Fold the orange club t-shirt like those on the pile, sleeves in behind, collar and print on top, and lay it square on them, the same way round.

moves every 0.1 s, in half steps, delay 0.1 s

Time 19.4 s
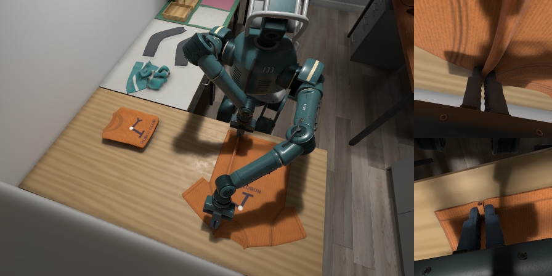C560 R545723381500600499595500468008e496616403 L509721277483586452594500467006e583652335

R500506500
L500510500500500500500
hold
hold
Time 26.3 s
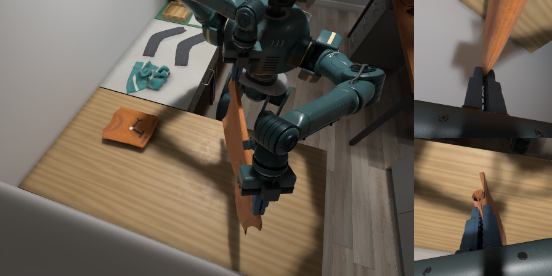C560 R526630384494600500600506506003e472573431 L533629273498588453600506507004e597592340

R457482490499480507500e484502516 L531482500503482505500
R456486487498482506500 L530486502502480507500
R456488484499482507500 L530490502502480507500
R454490480498480509500 L528490500501480508500
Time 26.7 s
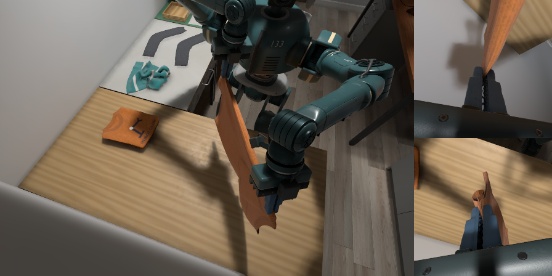C560 R517626382491600498597510520003e468574434 L540625273501589454597510520004e601590340

R454490474497478510500 L527492496499480510500
R450490469495478512500 L527492496498478512500
R449490465494478513500 L526494493498478512500
R447492461494478513500 L525494495497478513500
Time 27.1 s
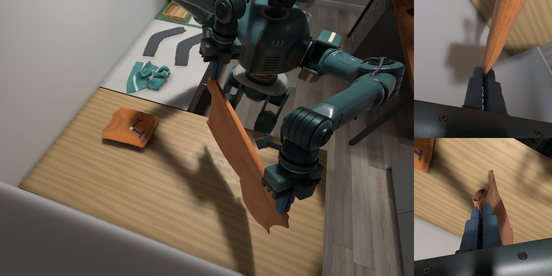C560 R507624377484599494592517535003e465577435 L546623273501589455592517535004e606589340

R447494458494478513500 L524494494496478515500
R448494456493480515500 L521492494496480515500
R449492452491480514500e496504499 L521494494496480515500
R449494449491478514500e497504497 L518496494493480515500
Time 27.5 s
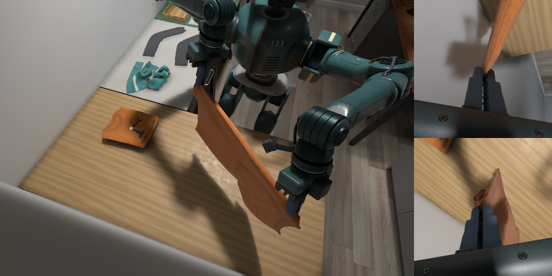C560 R496622368476596487584527548003e463579434 L551621271499588453584527548004e612589340

R452494449490478515500 L515496494493480515500
R453496447488480514500 L515496494494480513500
R457496448490482512500 L512498495493482512500
R459498450491482511500 L511498496491482511500
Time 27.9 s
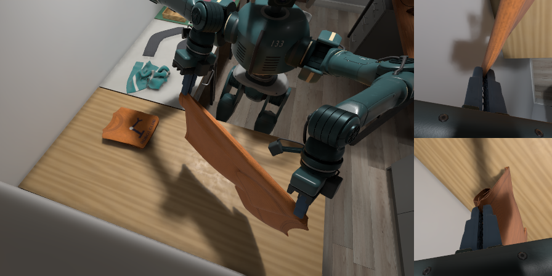C560 R486621359471593478574537557003e462581433 L554621270497586449574537557004e617588341

R460498451491482511500 L511498496491482511500
R462498452489484509500 L508500496491484511500
R465498452489484509500 L507502495492486509500
R467498452489484509500 L504500495492486509500
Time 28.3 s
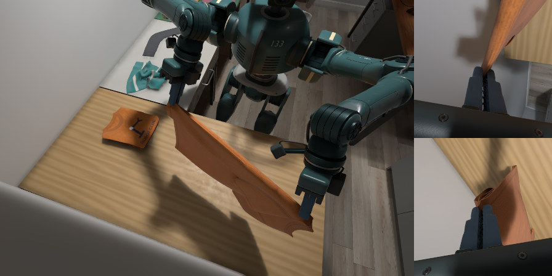C560 R477621347467588467562547563003e461584431 L556620269496582443561547563004e621588341

R469500453489486509500 L504498495491486508500
R469500453491486508500 L502500494491486508500
R471500454491486508500 L502500494491486508500
R473500454489486507500 L501500493491488508500e502494504
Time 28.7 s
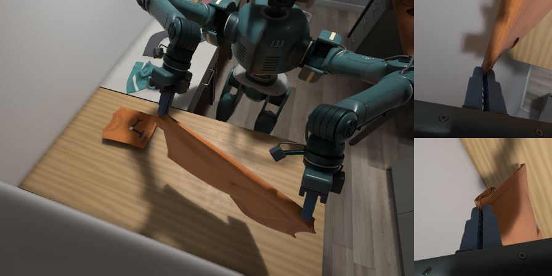C560 R471621338466584458552554566003e460587428 L557620269497578438553554566004e623588341

R473498454489488507500 L501500493492488506500
R473498454491488505500 L500500494492488506500
R475500455491488505500 L498502493491488505500
R476500457489490507500 L498500490491490505500
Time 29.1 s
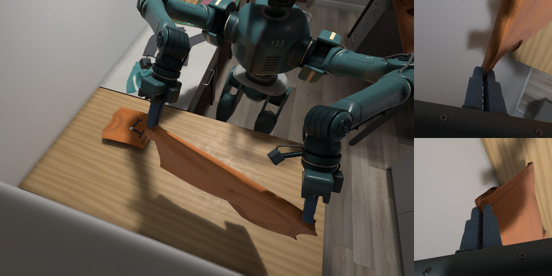C560 R464621327467579448542561567003e460590426 L557620267499574433542561567004e623587342

R478498458489490507500e505508488 L496500492491490505500
R478500458491490505500 L498502493492490506500
R479500459492490504500 L496502492491490505500
R480502462493490505500 L495502491492492504500
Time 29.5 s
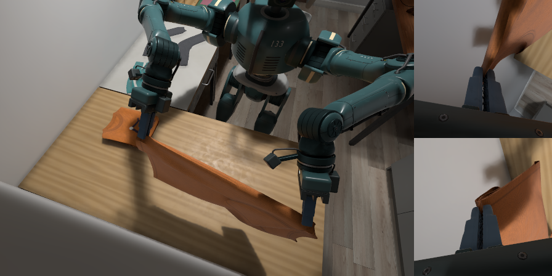C560 R459621319468575442536567565003e460593423 L557621266501570429536566566004e622587342

R480502462491492505500 L495502491492492504500
R481500463491492505500 L496500492492492504500
R483500465492492504500 L496500492492492504500
R484500466492492504500 L495500491493494502500
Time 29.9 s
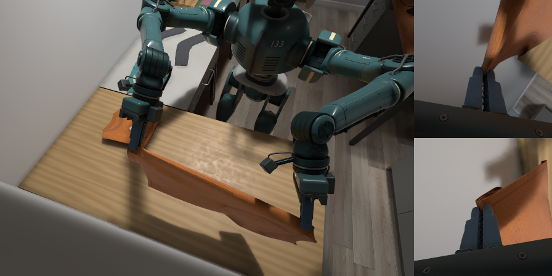C560 R455621311470570435529571564003e461596419 L556621264503566425529571564004e620587342

R486502467493494502500 L495500491493494502500e492512491
R486502470493494502500 L495502491495494503500e495514491
R486500470493494502500 L496502489493494505500e492510494
R488502471495494503500 L495500491493494502500
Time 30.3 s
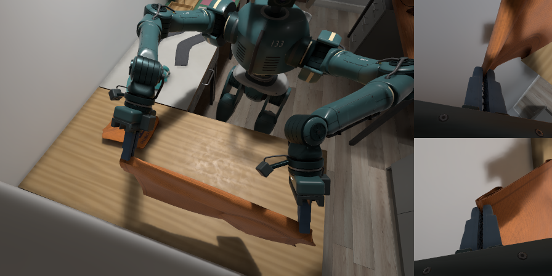C560 R451622303472566430524575561003e463600415 L554621262506562422524575561004e618589340

R488500474495496503500 L495502493493494502500
R488502477495496503500 L496502492493494502500
R493500486496498502500
hold
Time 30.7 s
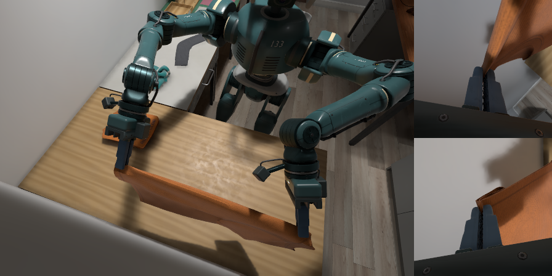C560 R449622297474562426521578559003e466603411 L553622260508558419520579558004e616590340

hold
R500500500
hold
hold
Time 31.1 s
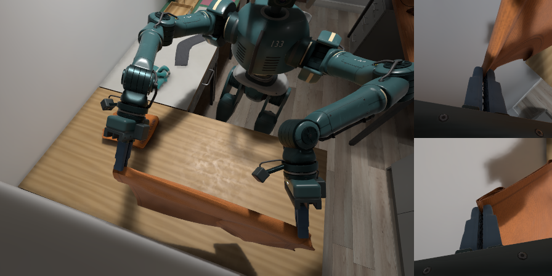C560 R449622297474562426520579558003e466603411 L553622260508558419520579558004e616590340

hold
R502510504 L502506507
R502520507500498500500 L503514513501500498500
R502524510 L504520514
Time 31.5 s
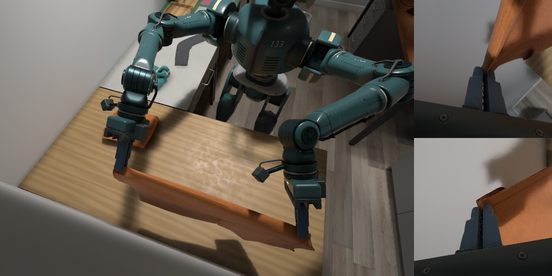C560 R449623297474562426520579558003e465603411 L553622260508558419520579558004e616590340

R503522513 L505522512503500500500
R505522512 L507522514
R506520515501500498500 L506524515
R504522517 L504524517
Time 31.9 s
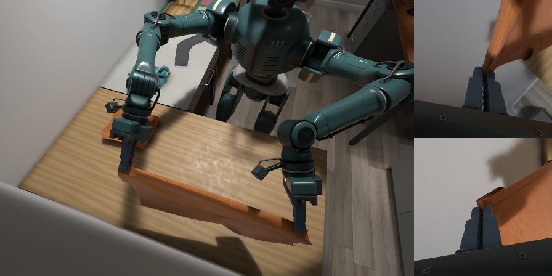C560 R449628299474562426520579559003e462604414 L554627263508559420521578559004e618591339

R503524518503500500500 L506524518503500500500
R506526518 L507524519
R507526519503500500500 L507526519503500500500
R508526522 L506526521
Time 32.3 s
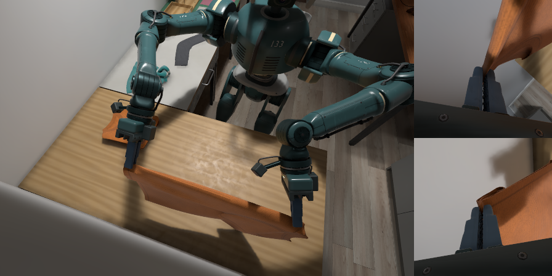C560 R451633303475563427520577560003e458605417 L556632267508560420521577560004e621592339

R506528524503500500500 L508528522501498498500e512512495
R508530525503500500500 L508528525503498497500e515520492
R508530525503500500500 L509528526504500498500
R509530526503500500500 L511530527
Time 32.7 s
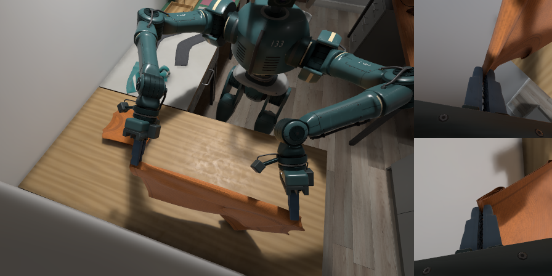C560 R452639308475565428521576561003e455605421 L557638271509561421522576561004e623594338

R510528529504500498500 L510530529503500500500
R510530532 L510532532
R510532532 L510530532503500500500
R510532532503500500500e486500522 L511530533503500500500
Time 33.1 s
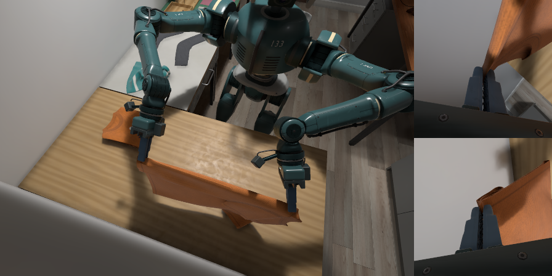C560 R454645314476566429522575563003e451606425 L559644277509563423522575563004e627596338

R511532533504500498500e488498521 L513532534504498498500
R512532536 L513534537
R513534537503500500500 L510534537504500498500
R512534539504500498500 L513534537
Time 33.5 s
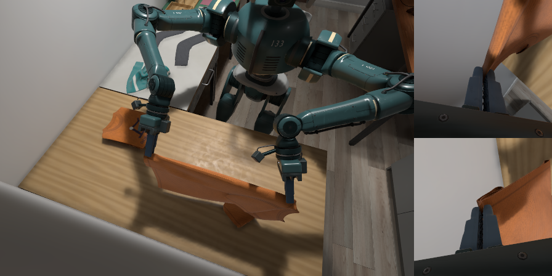C560 R457652321476568430522574564003e448607430 L562651285510564424522573565004e629598338

R513532537504500498500 L513532537503500500500
R512534539 L513532540503500500500
R512534539503500500500 L513532540504500498500
R513536540506500500500 L515534541e512526495
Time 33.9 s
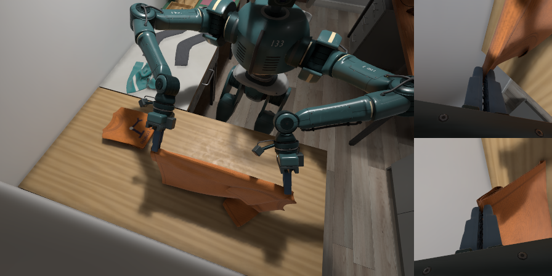C560 R460659329477569432523572566003e445609435 L565658293510566425523571566004e632600337

R513536540 L515536541504500498500e511530493
R513536540504500498500 L513536540504498498500
R512536542504500498500 L512534539504498498500
R513536540504500498500e490504521 L513536540504500498500
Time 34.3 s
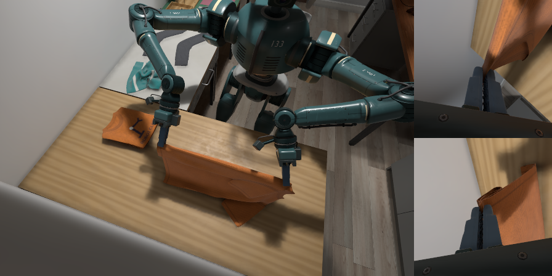C560 R463667337477572434523570568003e443612439 L568666302511568427524569568004e633604336

R513536540504500498500 L515536538504500498500
R513536537 L515536538
R512538539506500500500 L512536539504500498500
R512538539506500500500 L512536539506500500500
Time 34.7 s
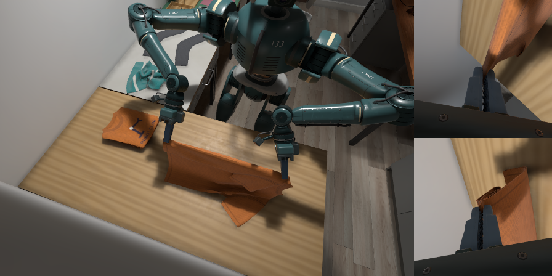C560 R466674346478573436524568569003e441614443 L571673310512569429524567570004e633607335

R510538537504500498500 L512536539506500500500
R512538536504500498500 L513536537504500498500
R512540536506500500500 L513538537504500498500
R512538536506500500500 L512538536504500498500
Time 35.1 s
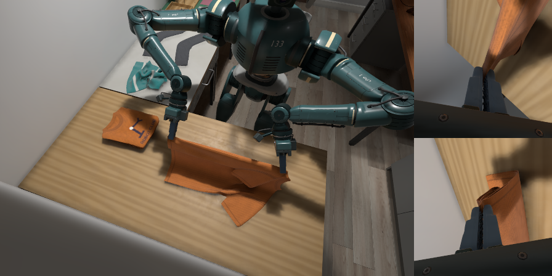C560 R468683354479576438525565571003e439618446 L573681318512572431525565572004e632611334

R512538536504500498500 L512538536504500498500e482512493
R512538536504500498500 L512536536504500498500
R512538536504500498500e495514512 L512534536504500498500
R511534533506500500500e496510507 L513536534506500500500
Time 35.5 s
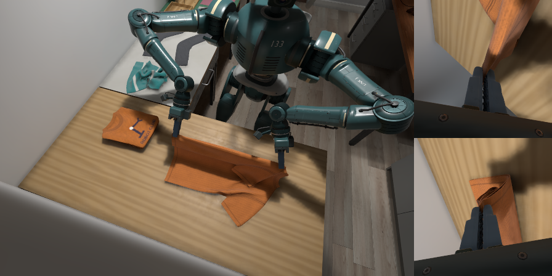C560 R471691362479578441526563573003e438622449 L576689326513573433526562574004e629614333

R511534533506500500500e496512507 L513536534506500500500
R511534533504500498500e497516510 L511534533504500498500
R510536535504500498500e497516510 L511532533504500498500
R510532532504500498500 L510530532504498498500
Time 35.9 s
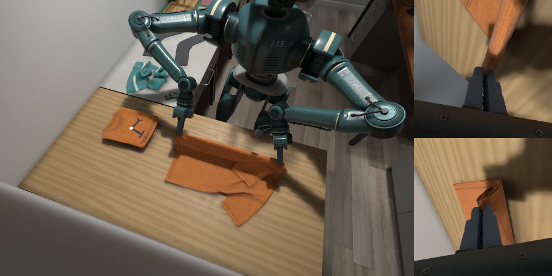C560 R473697368480580443526560575003e438625450 L578696332513576436526560576004e626619331

R511530530504500498500 L510530532504498498500
R511532530506500500500 L511530530504500498500
R510528529506500500500 L511526530504500498500
R510526529504500498500 L510526529504500498500
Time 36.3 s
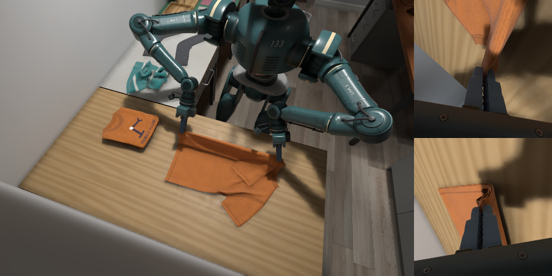C560 R476705375481582446527558577003e437628452 L581703340515577438527557578004e622624330

R508524528504500498500 L508526528504500498500
R508524528 L509524526504500498500
R509522526503500500500 L509520526
R509522526504500498500 L509520526503500500500
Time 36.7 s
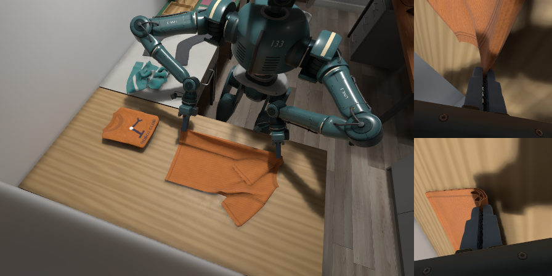C560 R478710381482583448527555579003e437631454 L583708346516579440528554579004e619629330

R506520524e499526520 L509520523504500498500
R506518524503500500500 L509518523504500498500
R506516524503500500500 L508516522503500500500
R508516522504500498500 L508516522503500500500
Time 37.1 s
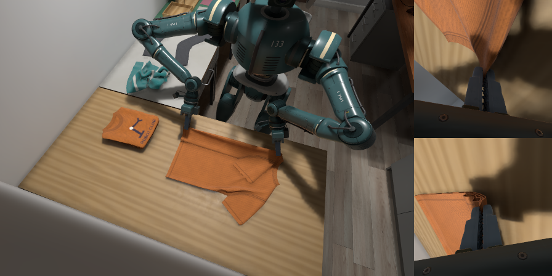C560 R479714386482584449528554580003e437636457 L585712350516580442528553580004e617634330

R507516519 L507514519503500500500
R507514519 L507512519
R506512518503500500500 L506512518503500500500
R504512517 L506512518
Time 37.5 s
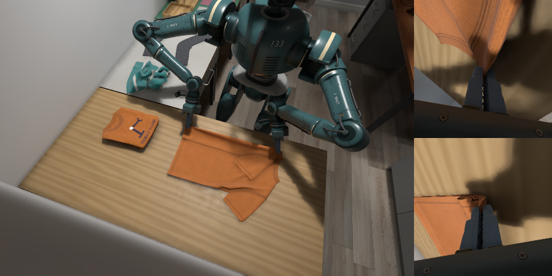C560 R481717391483585451528552581003e437638459 L586715355516581443528551581004e615638330

R506512515503500500500 L506512515501500498500
R504508511 L504506508501500498500
hold
L500500500
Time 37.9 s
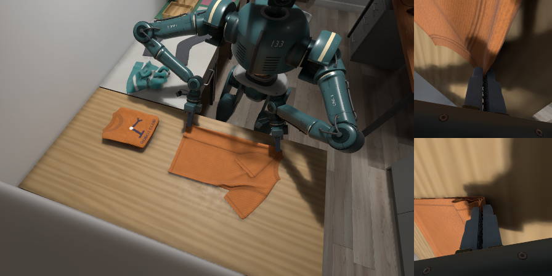C560 R482719394483586452528551582003e437639460 L587718358517581444529550582004e613641330

hold
hold
hold
R500500500501500498510 L500500500500500500510
L500500500500498500509
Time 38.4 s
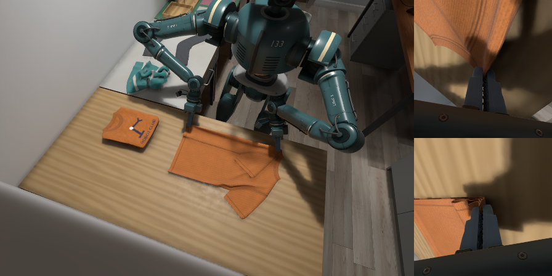C560 R482720394483586452528551582003e437639460 L587718358517582445529550582004e613641330

R498498499
R500496500500500500508 L500498500500500497509
L500498500503500497500
R502496501500500500509 L499498502503498497517
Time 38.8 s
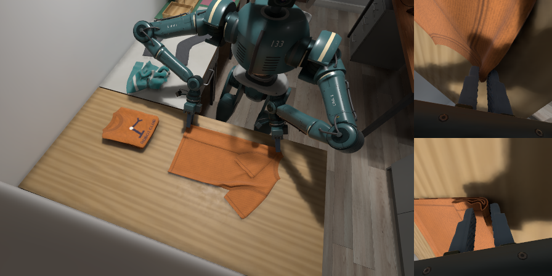C560 R482719394484587453529550582021e437639460 L587717358518581445529549582018e613641330

R502494501 L500498500504498495500
R500492503500500500510 L500496500505498494510
R500492506503500500500 L500492503511498493500
R502490507507500498509 L502490507516498490510
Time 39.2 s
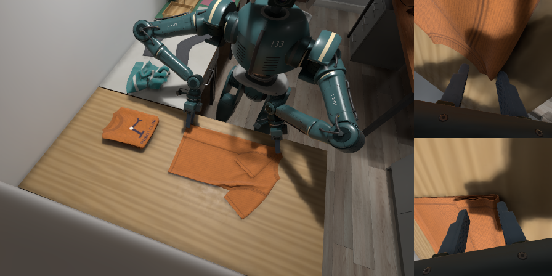C560 R482718394484587453529550582040e437639460 L587717358522583448529545584040e613640330

R504484511511500496500 L504486508524498487500
R504478514515500494500 L504482511530498483500
R504476511518498494500e497466495 L502478510531498485500e523462498
R502474504519500493500 L500476506529498488500
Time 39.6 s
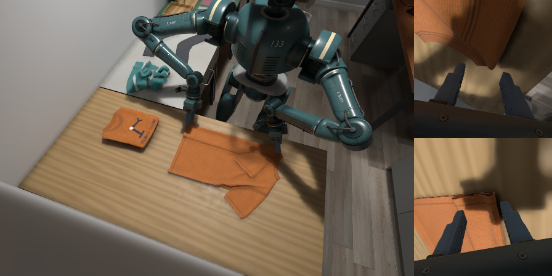C560 R483714397487591461530541586048e436635461 L588713360531588464532526591049e617635330

R500472500518500494500 L497472500525500492500
R498468499518500494503 L496470499521500497500
R498466496518500494500 L495468496517500499500
R497466495518500494500 L492470494516500500500
